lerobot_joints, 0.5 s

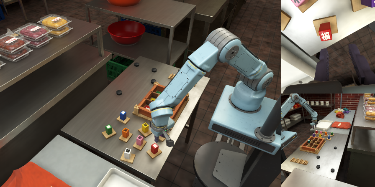R joints -60 47 -5 98 -6 42 64, 360 449 115, 0 -1 -100, -38 -92 1, 34. Torso joints 503. Camera 142 1046 938, 35 -67 -66, -88 -48 3
{"j1.pos": -59.8, "j2.pos": 46.5, "j3.pos": -5.0, "j4.pos": 97.6, "j5.pos": -5.9, "j6.pos": 42.5, "j7.pos": 63.8, "grip.pos": 47, "t1.pos": 503.3}

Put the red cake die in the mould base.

{"j1.pos": -61.2, "j2.pos": 48.9, "j3.pos": -5.0, "j4.pos": 93.6, "j5.pos": -5.3, "j6.pos": 44.2, "j7.pos": 65.5, "grip.pos": 47, "t1.pos": 503.3}
